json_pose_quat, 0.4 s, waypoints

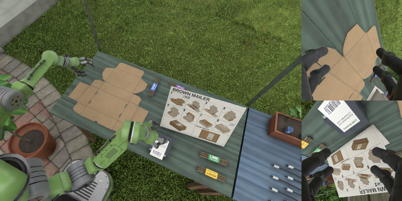R 470 -469 250, 41 -31 -85, 61 79 0, 69, tips 18 -43 147, 18 43 146, -18 43 146, -18 -43 147. L 730 159 130, 54 -38 -76, 62 -43 66, 82, tips 18 49 147, 18 -48 147, -18 -48 147, -18 48 147. Base. Camera 201 -523 1079, 45 17 -88, 42 -91 3
{"right": {"position": [0.470, -0.469, 0.250], "rotation": [0.255, 0.310, 0.912, -0.086], "gripper": 0.069, "thumb": [0.018, -0.043, 0.147], "index": [0.018, 0.043, 0.146], "middle": [-0.018, 0.043, 0.146], "ring": [-0.018, -0.043, 0.147]}, "left": {"position": [0.730, 0.159, 0.130], "rotation": [0.311, 0.831, 0.433, 0.160], "gripper": 0.082, "thumb": [0.018, 0.049, 0.147], "index": [0.018, -0.048, 0.147], "middle": [-0.018, -0.048, 0.147], "ring": [-0.018, 0.048, 0.147]}, "base": [0.000, 0.000, 0.000]}

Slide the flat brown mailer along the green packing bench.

{"right": {"position": [0.555, -0.378, 0.179], "rotation": [0.286, 0.211, 0.935, -0.018], "gripper": 0.070}, "left": {"position": [0.730, 0.158, 0.094], "index": [0.018, -0.049, 0.147]}}
